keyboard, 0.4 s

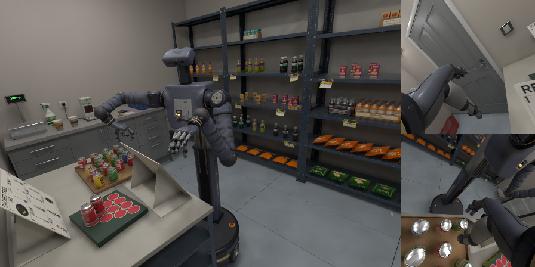R -535 474 1306, 0 100 -1, 98 1 22, 62, tips 15 8 124, 24 85 126, 6 85 125, -10 40 66, -21 39 59. L -124 366 792, -26 82 -51, 37 57 73, 96, tips 15 12 123, 21 -106 124, 4 -106 125, -13 -107 122, -28 -104 102. Base. Camera 694, -3 34 94, 100 9 0

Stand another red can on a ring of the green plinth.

R> a1 f77 w14 q10
